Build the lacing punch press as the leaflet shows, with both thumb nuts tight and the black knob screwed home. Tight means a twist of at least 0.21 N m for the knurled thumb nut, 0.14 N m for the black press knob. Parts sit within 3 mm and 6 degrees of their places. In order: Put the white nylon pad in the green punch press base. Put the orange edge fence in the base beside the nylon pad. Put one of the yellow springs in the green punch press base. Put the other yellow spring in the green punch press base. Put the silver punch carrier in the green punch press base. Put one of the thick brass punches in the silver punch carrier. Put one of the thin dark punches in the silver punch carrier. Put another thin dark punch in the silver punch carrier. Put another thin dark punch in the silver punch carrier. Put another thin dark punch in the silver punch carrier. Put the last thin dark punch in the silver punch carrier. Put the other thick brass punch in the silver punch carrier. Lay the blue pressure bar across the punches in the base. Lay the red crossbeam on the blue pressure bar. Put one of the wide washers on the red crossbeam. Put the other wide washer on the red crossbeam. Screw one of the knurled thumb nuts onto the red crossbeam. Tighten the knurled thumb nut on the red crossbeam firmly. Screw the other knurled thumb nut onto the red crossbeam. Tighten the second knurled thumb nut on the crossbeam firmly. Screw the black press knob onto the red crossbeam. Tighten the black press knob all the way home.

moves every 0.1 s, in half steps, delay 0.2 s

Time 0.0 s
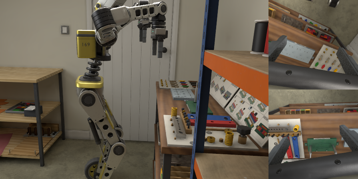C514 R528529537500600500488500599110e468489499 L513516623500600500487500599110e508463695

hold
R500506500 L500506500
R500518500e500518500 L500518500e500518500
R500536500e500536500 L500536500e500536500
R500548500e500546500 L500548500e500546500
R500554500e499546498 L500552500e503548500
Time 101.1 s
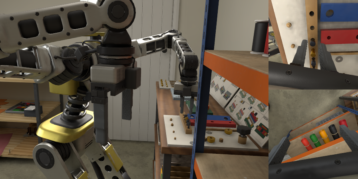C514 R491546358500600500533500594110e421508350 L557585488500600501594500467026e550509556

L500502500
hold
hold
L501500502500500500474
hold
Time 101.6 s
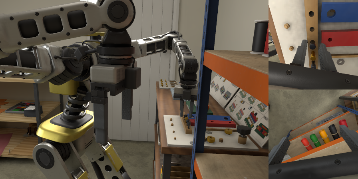C514 R491546358500600500533500594110e421508350 L557588488500600500594500467026e550510556

hold
L500500500
L500490500
L500474500
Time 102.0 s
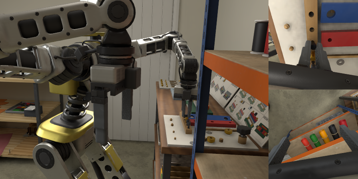C514 R491546358500600500533500594110e421508350 L557588488500600500594500467011e550510556

L502460503
L505452511498498501500e484478519
L516454533500496500500
L531460561500492500500
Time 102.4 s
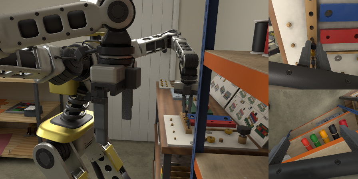C514 R491547358500600500533500594110e421508350 L557582489500600500594500467011e549508557

L541466583500490500500
L544470591501490502500
L546468590501490502500
L546468590502488499500
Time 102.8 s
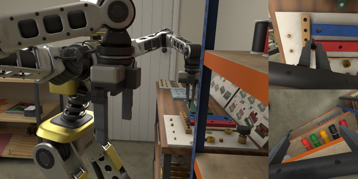C514 R491546358500600500533500594110e421508350 L564573503500600499596500472011e541508568

L545468593502488499500
L547468592502490499500
L547468592502490499500e470504523
L546470590502488499500e475506520
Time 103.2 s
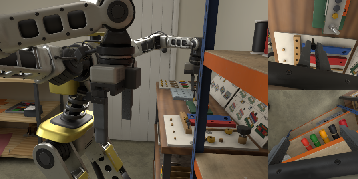C514 R491546358500600500533500594110e421508350 L574566522500600499598500481011e532512579

L541484583500488500500e483512514
L537516574501488502500e490514510
L527536552502490499500e490510507
L514540524e493506505
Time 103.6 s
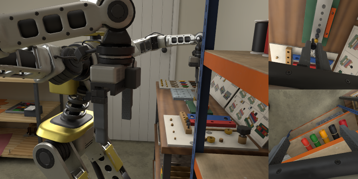C514 R491546358500600500533500594110e421508350 L583562541500600499599500489011e526514584

L505528507502498499500e497506502
Re498494501 L500514500e502504499
hold
hold
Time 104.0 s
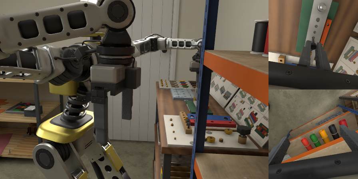C514 R491546358500600500533500594110e421509350 L586569546500600500600500492011e525516585

hold
L502508499499500498500
L500516497
L500520497
L500522500
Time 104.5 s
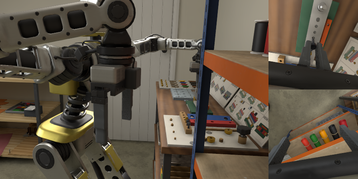C514 R491547358500600500533500594110e421508350 L586570545501600500600499492011e525517585

L500530500
L500536500
L500532500
L500522500
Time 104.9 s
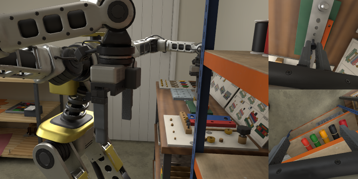C514 R491546358500600500533500594110e421508350 L586575545501600500600499492011e525518585

hold
L500502500
hold
hold
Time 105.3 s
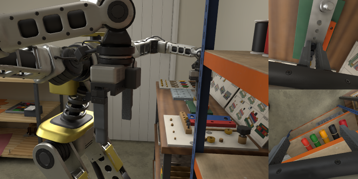C514 R491546358500600500533500594110e421508350 L586580545501600500600499492011e526519585

L500502500500500500512
hold
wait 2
L500490500
L500472500500502500500
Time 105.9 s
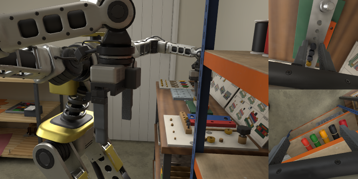C514 R491546358500600500533500594110e421508350 L586580545501600500600499492023e526519585

L497448492500504500500
L493426480500508500500
L483428458500512500500
L471450430500514500500
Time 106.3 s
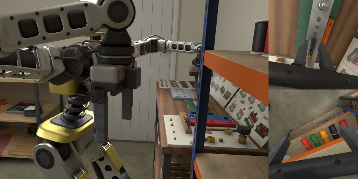C514 R491546358500600500533500594110e421508350 L586572544501600500600499490023e525518585

L464478410500514500500e524472478
L460500404501514502500e529470472
L458514402500512500500
L458520402498512501500
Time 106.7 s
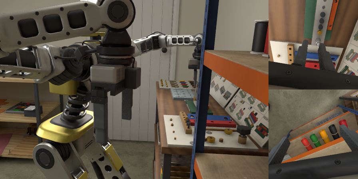C514 R491546358500600500533500594110e421508350 L579563529501600500598499480023e529513582

L458520402498512501500
L460518401498514501500
L460518401498514501500e546472436
L460518401498512501500
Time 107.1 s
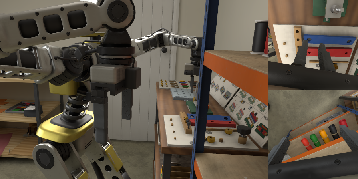C514 R491546358500600500533500594110e421508350 L570567508501600500596499471023e537508574

L458520402500512500503
L458522402500512500500
L464532413498512501500
L472550429498512501500
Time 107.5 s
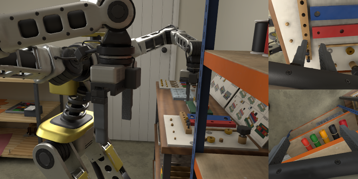C514 R491546358500600500533500594110e421508350 L561571487501600501593500462026e547503558

L482558454498510501500
L492554479
L497542495499504498500
L500532500e504508492
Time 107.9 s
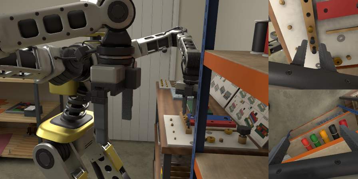C514 R491547358500600500533500594110e421508350 L556582473500600500589500455026e554505543

L500522500
hold
hold
hold
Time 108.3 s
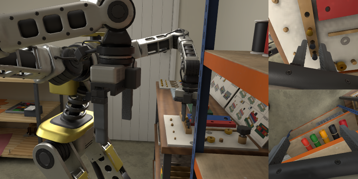C514 R491546358500600500533500594110e421508350 L556588473500600500589500454026e555508541

L500500500500500500474
hold
hold
hold
L500492500
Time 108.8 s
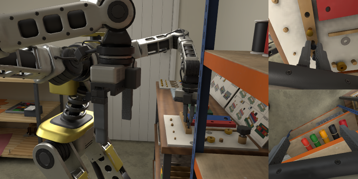C514 R491546358500600500533500594110e421508350 L556588473500600500589500454011e555508541

L500476500
L501460502500498500500
L501450502
L505440514500496500500
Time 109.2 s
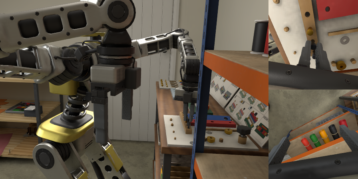C514 R491546358500600500533500594110e421508350 L556586473500600500589500454011e555507541

L514434537500490500500
L524442562500488500500
L532466580501488502500
L537484591501488502500
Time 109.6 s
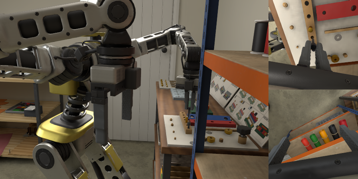C514 R491547358500600500533500594110e421508350 L557573477501600500591499458011e552502547

L538490596500486500500e456514577
L538492596500486500500
L539492595502488499500
L539492595502488499500
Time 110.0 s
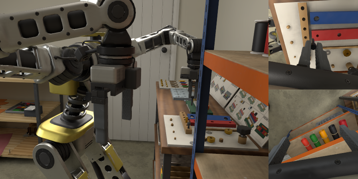C514 R491546358500600500533500594110e421508350 L565568495500600499594500467011e543504564

L538492596502488499500
L538492596503486500500
L539492595501486502500
L538490593500488500500
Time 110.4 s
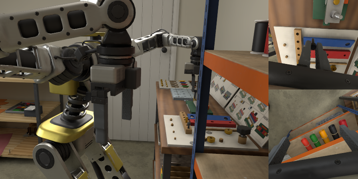C514 R491546358500600500533500594110e421508350 L573566516500600499597499475011e534510577

L538490596502488499500
L536496590502488499500
L533508582502488499500
L525518560502490499500
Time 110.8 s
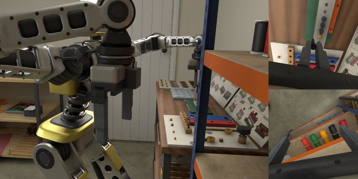C514 R491546358500600500533500594110e421508350 L581564536500600499599500485011e527515584

L513528532
L504526509500498500500
L500514500500498500500
hold
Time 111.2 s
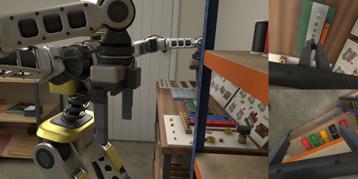C514 R491546358500600500533500594110e421508350 L586568549500600500600500492011e524518586

hold
hold
L502508499500500497500
L500516497
L499520498
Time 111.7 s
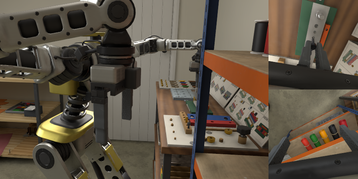C514 R491546358500600500533500594110e421508350 L586569549500600500600500492011e524518586

L500520500499500498500e496494501
L500528500e498498501
L500534500
L500532500
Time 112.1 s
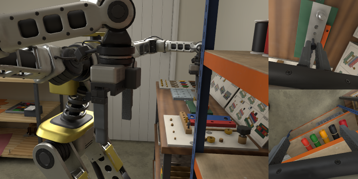C514 R491547358500600500533500594110e421508350 L586573549502600500600498493011e524519586

L500522500
hold
hold
L500500500
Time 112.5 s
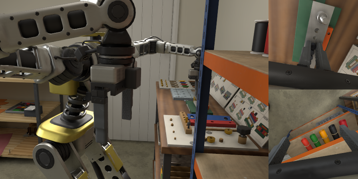C514 R491546358500600500533500594110e421508350 L586580549502600500600498492011e524519586

hold
L500500500500500500513
hold
hold
hold
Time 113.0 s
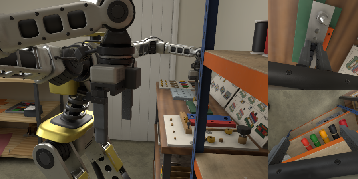C514 R491546358500600500533500594110e421508350 L586580549502600500600498492024e524519586

L500498500
L500482500
L500462497500502500500
L495438486500506500500
L489422471501510502500
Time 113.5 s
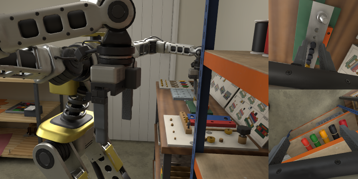C514 R491546358500600500533500594110e421508350 L586577549502600500600498492024e523519586

L478434444501512502500
L471460420501512502500
L466488406500512500500
L463506402498512501500e529474475
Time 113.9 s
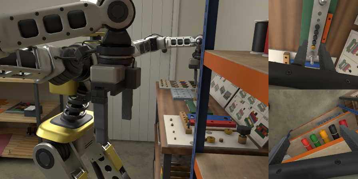C514 R491546358500600500533500594110e421508350 L583564540502600500599498485024e525516585

L463516402498512501500e535470466
L464516400500512500500
L464516400500510500500
L462516400498510501500
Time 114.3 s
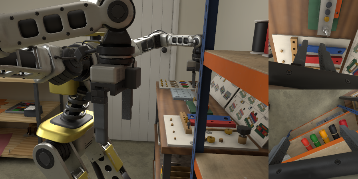C514 R491547358500600500533500594110e421508350 L575565519502600500597499476024e531511579

L462518400498512501500
L464518400498512501500e547474428
L464516400498512501500
L463516402498512501500
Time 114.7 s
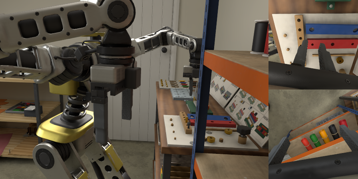C514 R491546358500600500533500594110e421508350 L567568498501600500595499468024e542506567

L463518402498510501500
L465522405498510501500
L471540420500512500500
L479556439500510500500
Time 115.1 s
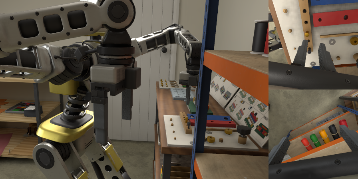C514 R491546358500600500533500594110e421508350 L559572477500600500592500461024e551502549

L489556466498506501500e513516456
L496546488498504501500e507516483
L500536500
L501530502
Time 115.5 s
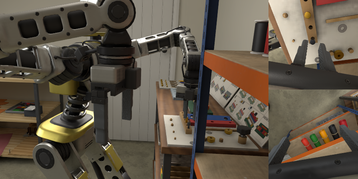C514 R491547358500600500533500594110e421508350 L555583466500600500589500455024e556505534

L500516500
L500504500
hold
hold
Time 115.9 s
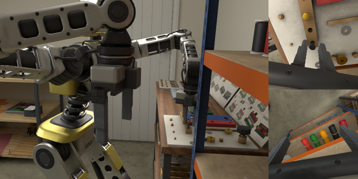C514 R491546358500600500533500594110e421508350 L555588466500600500589500454024e557508533

L500500500500500500476
hold
hold
hold
L500492500
